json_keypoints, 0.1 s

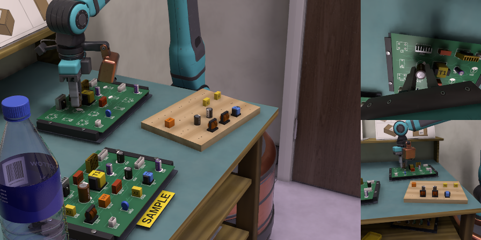R 663 62 905, 0 0 -100, -85 -53 0, 22. Camera 1655 1109 1582, -72 -52 -46, -58 82 -2
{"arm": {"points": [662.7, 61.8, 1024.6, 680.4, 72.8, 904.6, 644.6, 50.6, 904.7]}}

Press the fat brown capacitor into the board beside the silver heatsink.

{"arm": {"points": [662.8, 61.5, 1015.4, 671.1, 66.6, 895.4, 654.2, 56.0, 895.4]}}
